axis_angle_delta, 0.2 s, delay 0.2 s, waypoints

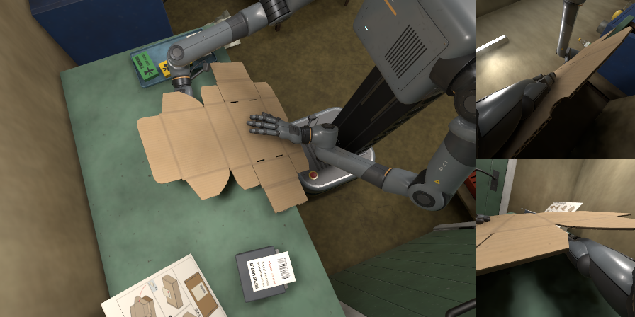R 620 -126 781, -11 53 -84, 48 77 42, 28, tips 58 103 74, 33 143 97, 6 153 101, -22 144 97. L 415 -22 737, 76 -22 -61, -52 35 -78, 28, tips 57 -103 74, 33 -142 96, 6 -153 102, -22 -144 97. Base. Camera 622 294 1657, -10 -28 -96, -93 36 -1

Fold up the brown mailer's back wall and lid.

right position: 0.3 0.0 0.3; rotation: -0.59 0.19 0.78 2.6; gripper: 2.8; thumb: 0.0 0.0 0.0; index: 0.0 0.0 0.0; middle: 0.0 0.0 0.0; ring: 0.0 0.0 0.0
left position: -1.3 0.2 0.1; rotation: 0.12 0.99 0.04 12.5; gripper: 2.8; thumb: 0.1 0.0 0.0; index: 0.0 0.1 0.1; middle: 0.0 0.0 0.1; ring: 0.0 0.1 0.1
base: 0.0 0.0 0.0
